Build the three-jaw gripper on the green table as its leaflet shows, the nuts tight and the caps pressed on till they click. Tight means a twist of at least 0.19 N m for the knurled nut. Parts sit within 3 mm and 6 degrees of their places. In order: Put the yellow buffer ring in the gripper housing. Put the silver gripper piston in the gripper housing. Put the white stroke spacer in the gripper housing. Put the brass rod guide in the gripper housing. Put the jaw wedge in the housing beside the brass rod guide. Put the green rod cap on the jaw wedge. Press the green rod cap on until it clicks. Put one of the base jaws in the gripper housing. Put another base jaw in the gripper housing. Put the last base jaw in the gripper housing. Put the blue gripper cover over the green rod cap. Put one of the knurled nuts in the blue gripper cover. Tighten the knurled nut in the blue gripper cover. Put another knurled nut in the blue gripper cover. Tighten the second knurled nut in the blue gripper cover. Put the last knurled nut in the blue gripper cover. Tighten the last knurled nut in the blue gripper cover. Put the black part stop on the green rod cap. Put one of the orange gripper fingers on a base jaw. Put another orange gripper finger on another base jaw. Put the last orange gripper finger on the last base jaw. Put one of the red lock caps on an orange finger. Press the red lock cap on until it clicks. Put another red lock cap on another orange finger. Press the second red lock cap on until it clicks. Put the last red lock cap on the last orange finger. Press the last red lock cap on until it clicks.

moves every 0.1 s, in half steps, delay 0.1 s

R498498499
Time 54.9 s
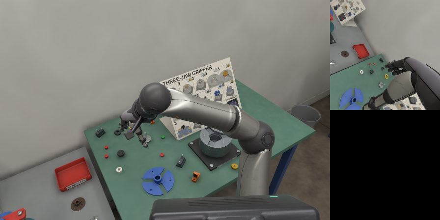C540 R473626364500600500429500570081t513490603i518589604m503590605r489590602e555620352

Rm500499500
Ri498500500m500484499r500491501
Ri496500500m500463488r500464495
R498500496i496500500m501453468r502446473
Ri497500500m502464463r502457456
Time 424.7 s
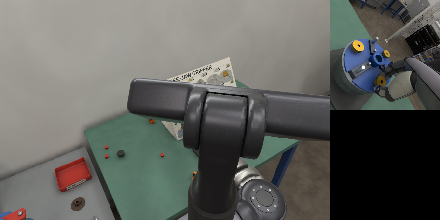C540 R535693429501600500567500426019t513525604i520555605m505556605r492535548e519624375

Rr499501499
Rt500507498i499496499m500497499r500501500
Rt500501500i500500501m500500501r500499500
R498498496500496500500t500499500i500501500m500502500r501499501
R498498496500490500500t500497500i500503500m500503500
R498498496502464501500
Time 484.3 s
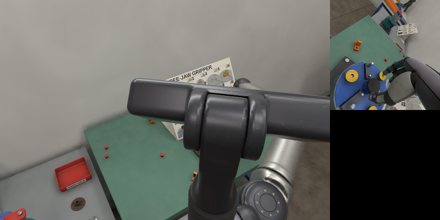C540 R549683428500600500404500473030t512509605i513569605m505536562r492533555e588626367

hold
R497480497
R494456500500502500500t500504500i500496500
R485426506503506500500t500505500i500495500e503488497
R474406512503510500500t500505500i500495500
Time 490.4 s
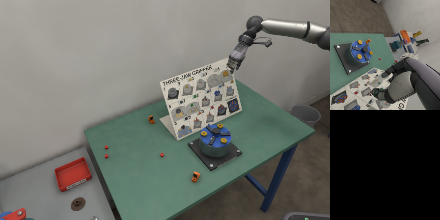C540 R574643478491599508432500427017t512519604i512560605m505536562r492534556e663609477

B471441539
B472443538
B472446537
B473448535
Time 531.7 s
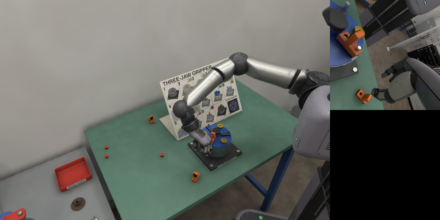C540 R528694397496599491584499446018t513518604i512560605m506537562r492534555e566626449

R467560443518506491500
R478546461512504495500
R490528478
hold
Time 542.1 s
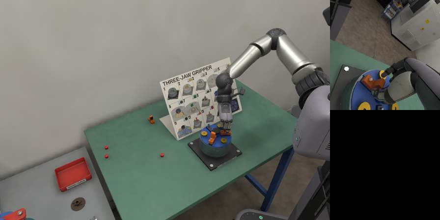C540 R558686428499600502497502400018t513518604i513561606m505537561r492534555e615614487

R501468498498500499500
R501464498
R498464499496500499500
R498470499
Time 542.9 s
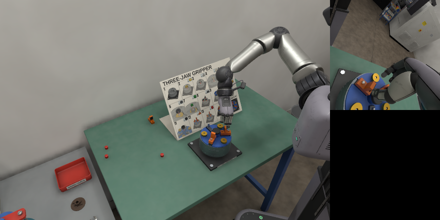C540 R558678428500600500497500400019t513518604i513561606m505537562r492534555e617613487

R494490510500510500500
R486480522500522500500i500499500
R477472543500540500500
R467470558501552498500
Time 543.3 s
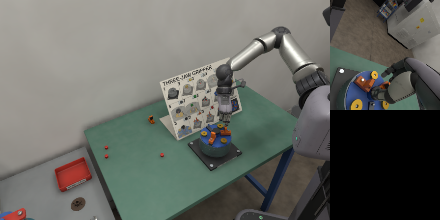C540 R556676432500600500486500401018t513518604i513561606m505537562r492534555e620613488

R461468569501560498500
R457468573500564500500e539514507
R455468575500566500500e539512507
R454468576502566501500e530510504
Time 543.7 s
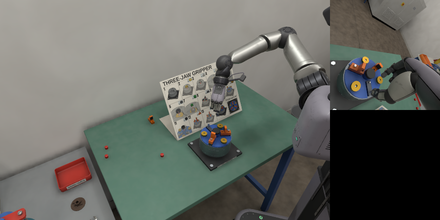C540 R549670444500600500453500412018t513518604i513561606m505537562r492534555e627615489

R452466579502566501500
R450464581500566500500
R447460581500566500500
R446458583500566500500
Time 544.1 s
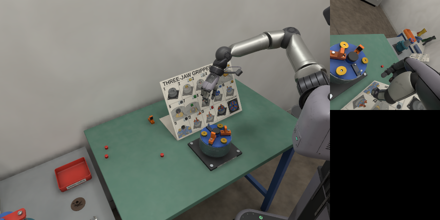C540 R541665458501600500423500436018t513518604i513561606m505537562r492534555e629614489

R442454585502566501500
R442450587503566500500
R442448587502566501500
R446448586502566501500
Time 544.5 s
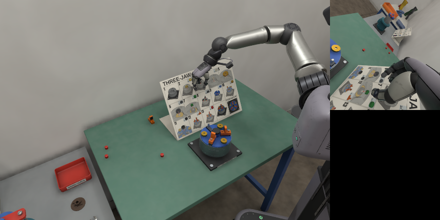C540 R532657472501600500405501469018t513518604i513561606m505537562r492534555e626608487

R451452584502566501500
R457454582502566501500
R463458578500566500500e468462476
R471462575500566500500
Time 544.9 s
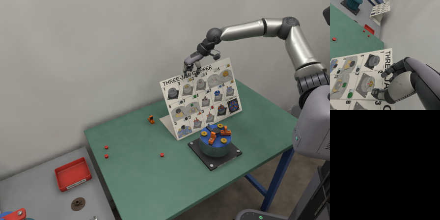C540 R524650486500600499400500506018t513518604i513561606m505537562r492534555e621600483

R476468572502566501500
R481472570502566501500
R486476567503566500500
R490478565501566498500
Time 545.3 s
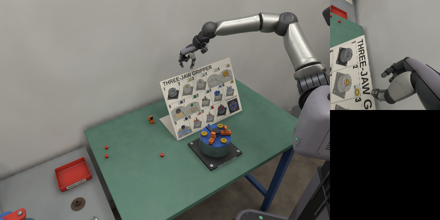C540 R520645498500600499410501543018t513518604i513561606m505537562r492534555e615594478

R493482565503566500500
R494484563502566501500e457486474
R497488563502566501500
R500492560500564500500
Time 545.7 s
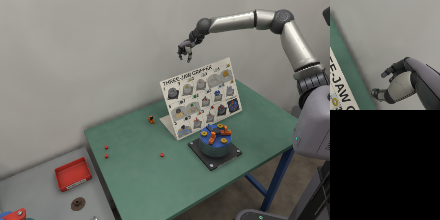C540 R519643509500600499432501574018t513518604i513561606m505537562r492534555e608591473

R501498555500560500500
R501502545503554500500
R502508535503544500500
R502512525503532500500
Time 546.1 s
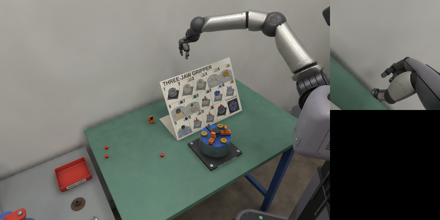C540 R519643518500600499459501591018t513518604i513561606m505537562r492534555e600592469

hold
R503506505500508500500
hold
R501498498
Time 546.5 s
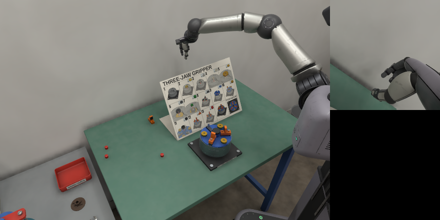C540 R519645520500600499466501594018t513518604i513561606m505537562r492534555e597593469

hold
hold
hold
B502503500
B508511500
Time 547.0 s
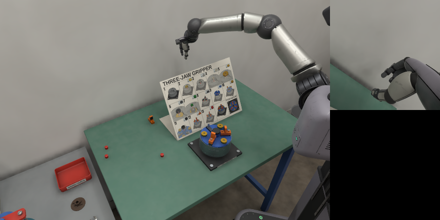C540 R519645520500600499466501594018t513518604i513561606m505537562r492534555e597593469

B517522500
B525533499
B531542499
B535547500
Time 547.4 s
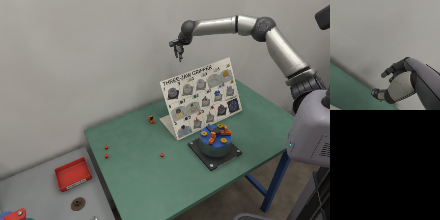C540 R506645510500600499467501594018t513518604i513561606m505537562r492534555e584593459

B536549500
B535546499
B531541499
B525533500
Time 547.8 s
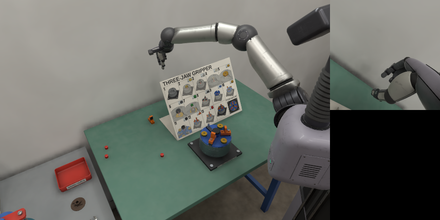C540 R486645495500600499467501594018t513518604i513561606m505537562r492534555e565593444

B516522500
B508510500
B506506500
B513511500
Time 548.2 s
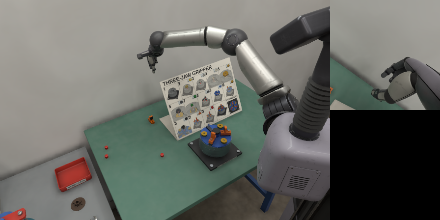C540 R480644491500600499467501594018t513518604i513561606m505537562r492534555e558593439

B525520501
B536528502
B543534502
R493502496 B546537501
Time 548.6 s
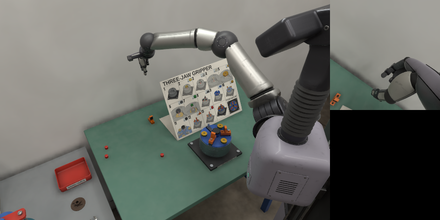C540 R463645483500600499466501594018t513518604i513561606m505537562r492534555e541593432

B546537501
B543535502
B537530502
B529522501
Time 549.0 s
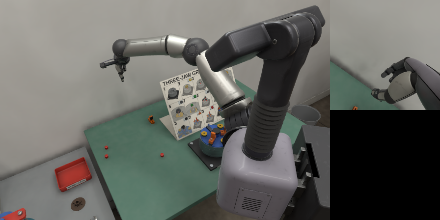C540 R440645473500600499466501594018t513518604i513561606m505537562r492534555e519593423

B518513501
hold
hold
hold
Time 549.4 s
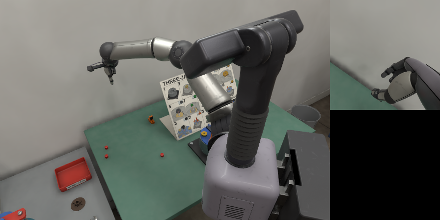C540 R435645471500600499466501594018t513518604i513561606m505537562r492534555e514593421

hold
hold
hold
hold
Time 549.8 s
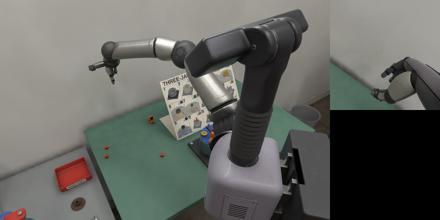C540 R435645471500600499466501594018t513518604i513561606m505537562r492534555e514593421

hold
R512504502502510501500
R519516505502522501500
R531540513502538501500
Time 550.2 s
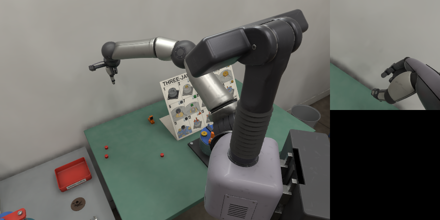C540 R436646472500600500470500595018t513518604i513561606m505537562r492534555e514593420

R543566518500550500500
R549586523500560500500
R549596523501562498500
R549598523501564498500
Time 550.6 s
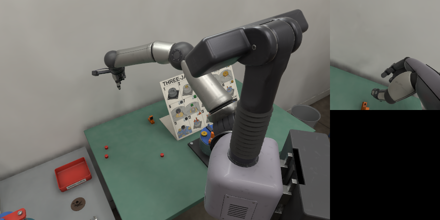C540 R443659476500600500501500600018t513518604i513561606m505537562r492534555e510595420

R547600521501564498500e465552507
R547600519500564500500e464562512
R547600519500564500500e467570511
R548600514500564500500e468574510
